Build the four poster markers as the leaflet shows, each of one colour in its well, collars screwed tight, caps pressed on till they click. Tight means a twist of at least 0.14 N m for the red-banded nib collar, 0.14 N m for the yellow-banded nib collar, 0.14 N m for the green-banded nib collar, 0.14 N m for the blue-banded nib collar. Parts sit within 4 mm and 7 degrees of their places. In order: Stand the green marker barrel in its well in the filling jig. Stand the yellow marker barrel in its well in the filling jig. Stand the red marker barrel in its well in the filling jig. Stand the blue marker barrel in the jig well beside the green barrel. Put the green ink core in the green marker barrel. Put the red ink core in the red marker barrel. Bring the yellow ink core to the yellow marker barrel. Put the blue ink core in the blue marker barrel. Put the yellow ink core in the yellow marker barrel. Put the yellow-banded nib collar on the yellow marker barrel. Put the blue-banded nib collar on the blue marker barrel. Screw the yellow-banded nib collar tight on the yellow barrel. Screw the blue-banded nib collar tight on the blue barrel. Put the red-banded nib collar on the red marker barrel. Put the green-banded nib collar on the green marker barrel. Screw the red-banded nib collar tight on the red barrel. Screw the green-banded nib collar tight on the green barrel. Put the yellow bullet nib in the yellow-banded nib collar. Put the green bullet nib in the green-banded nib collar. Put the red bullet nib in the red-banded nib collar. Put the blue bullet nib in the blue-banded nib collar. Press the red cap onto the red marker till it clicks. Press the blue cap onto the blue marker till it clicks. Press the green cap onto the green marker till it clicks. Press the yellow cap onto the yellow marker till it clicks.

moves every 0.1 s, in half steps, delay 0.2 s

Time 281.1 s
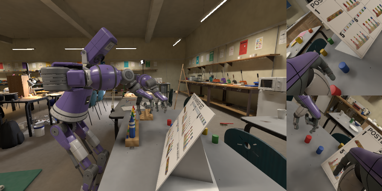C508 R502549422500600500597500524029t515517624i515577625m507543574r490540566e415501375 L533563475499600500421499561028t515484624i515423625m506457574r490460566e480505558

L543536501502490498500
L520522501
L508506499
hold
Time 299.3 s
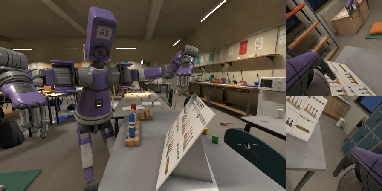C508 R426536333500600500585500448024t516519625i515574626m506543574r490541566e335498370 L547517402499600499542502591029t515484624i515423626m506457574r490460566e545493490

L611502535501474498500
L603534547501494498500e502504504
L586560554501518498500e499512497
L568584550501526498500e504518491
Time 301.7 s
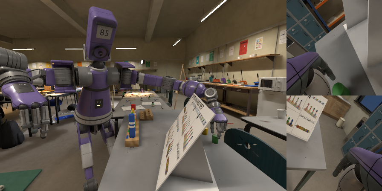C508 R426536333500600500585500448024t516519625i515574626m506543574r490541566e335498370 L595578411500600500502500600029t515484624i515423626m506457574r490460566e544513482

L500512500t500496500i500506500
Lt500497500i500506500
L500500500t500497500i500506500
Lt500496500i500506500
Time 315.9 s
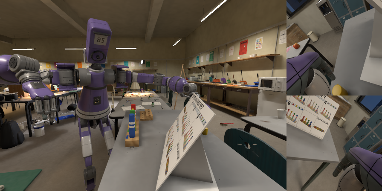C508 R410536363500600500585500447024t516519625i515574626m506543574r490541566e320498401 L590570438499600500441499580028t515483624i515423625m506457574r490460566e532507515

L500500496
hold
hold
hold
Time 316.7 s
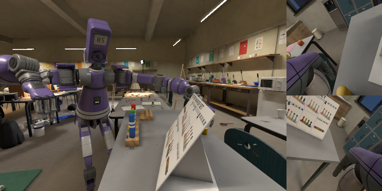C508 R410536363500600500585500447024t516519625i515574626m506543574r490541566e320498401 L594573437500600500437500578028t515483624i515423625m506457574r490460566e532509511

L498530499t500496500i500504500
L500526500t500496500i500504500
L500512500t500496500i500504500
Lt500497500i500504500
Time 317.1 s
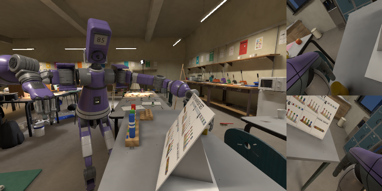C508 R410536363500600500585500447024t516519625i515574626m506543574r490541566e320498401 L593580437500600500437500578026t515482624i515425625m506457574r490460566e531511509

Lt500497500i500504500
L500500500t500497500i500504500
Lt500497500i500504500
Lt499497500i499504500
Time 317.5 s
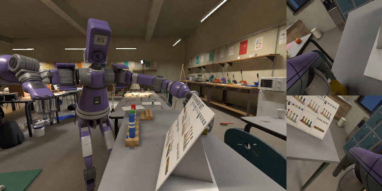C508 R410536363500600500585500447024t516519625i515574626m506543574r490541566e320498401 L593582437501600500437500578019t516478624i515430625m506457574r490460566e531512509

Lt499500500i499502500
Lt500495499i500505499m500500499
L500496500t501488498i502512497m500500497r500500497
L497472501499504502500t502483496i503516495m500500497
L492442502499510502500m500500497r500500497
L485412502500514500500t501483495i502517495m500500497r500500497
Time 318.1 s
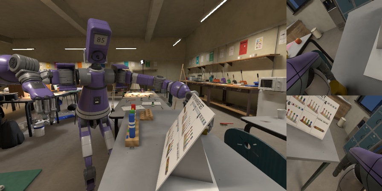C508 R410536363500600500585500447024t516519625i515574626m506543574r490541566e320498401 L593582437500600500437500578015t515475624i515433625m506457573r490460565e531512509

L477390502500516500500m500500497
L472382503502518501500m500500497r500500497
L469380504502518501500t502484496m500500497r500500497e499458528
L466378505500516500500e499460523
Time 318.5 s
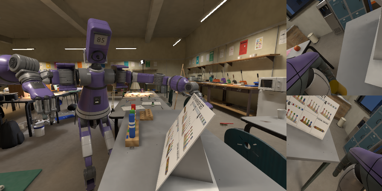C508 R410536363500600500585500447024t516519625i515574626m506543574r490541566e320498401 L590564437500600500445500583013t515474624i515434625m506457569r490459561e532505515

L465380506499516502500m500500497r500499498e500462519
L465380506501516503500
L463380505502516501500
L463380502500518500500m500499498r500499499
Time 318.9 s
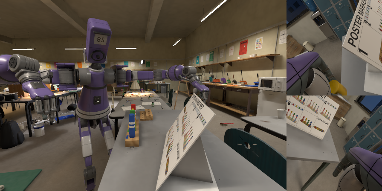C508 R410536363500600500585500447024t516519625i515574626m506543574r490541566e320498401 L583538438501600500456501590013t515474624i515434625m506457565r490459558e531497521

L462384504499518502500
L459384505501518503500
L456382505502518501500e496454476
L455384504502518501500e493448474
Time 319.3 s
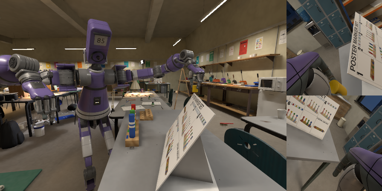C508 R410536363500600500585500447024t516519625i515574626m506543574r490541566e320499401 L575513439500600499467501595014t516474624i515434625m506456563r490458556e531491521

L452384505500520500500
L448392507500522500500
L442392508500524500500
L435396509502526501500
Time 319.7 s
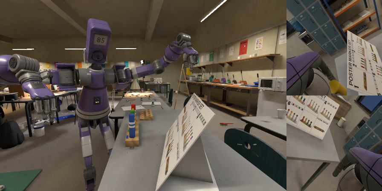C508 R410536363500600500585500447024t516519625i515574626m506543574r490541566e320498401 L565487441500600500481500598014t516474624i515434625m506456563r490458556e530480516

L425402509502530501500
L415416510500534500500e480450480
L404428513500540500500e481458488
L395454516500544500500e492480495
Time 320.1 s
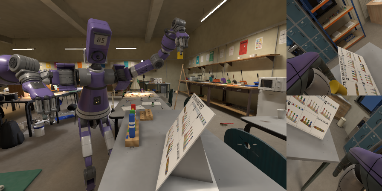C508 R410536363500600500585500447024t516519625i515574626m506543574r490541566e320498401 L551465443500600500501500600014t516474624i515434625m506456563r490458556e526469509

L386482515502546501500e500502507
L388522516502544501500
L396554514501542503500
L411582512500538504500
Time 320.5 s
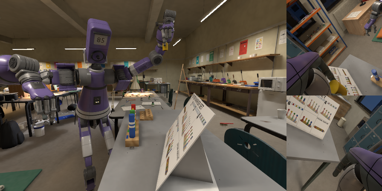C508 R410536363500600500585500447024t516519625i515574626m506543574r490541566e320498401 L529454446501600500532500595014t516474624i515434625m506456563r490458556e524465508

L423596510501534503500
L432606509501528503500t500483495m500499500r499499499
L438612508501526503500e510554547
L445614508500524504500e505548548
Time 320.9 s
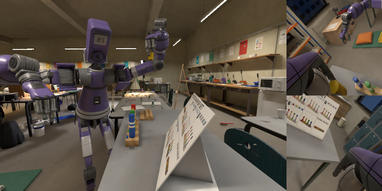C508 R410536363500600500585500447024t516519625i515574626m506543574r490541566e320498401 L509469449501600500558500582014t516474624i515434625m506456562r490458556e528476515

L448616507500522504500
L451618507501522503500
L454620506501522503500
L455620507501520503500
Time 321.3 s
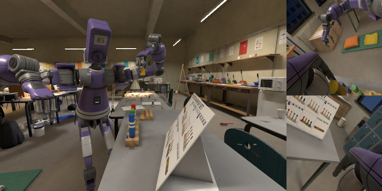C508 R410536363500600500585500447024t516519625i515574626m506543574r490541566e320499401 L496493450500600499571500570014t514474624i515434625m506455562r489457555e530486524

L460618507499518502500
L462616507499520502500e498524518
L468608506500518500500
L479586503500514500500
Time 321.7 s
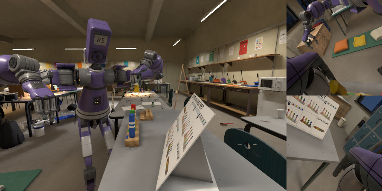C508 R410536363500600500585500447024t516519625i515574626m506543574r490541566e320499401 L487519452500600500581500558014t514474624i515434625m506455562r489457555e530495529

L489562502499508502500
L497532501499504502500
L499510502t502489497i502512497
Lt501493499i501507499
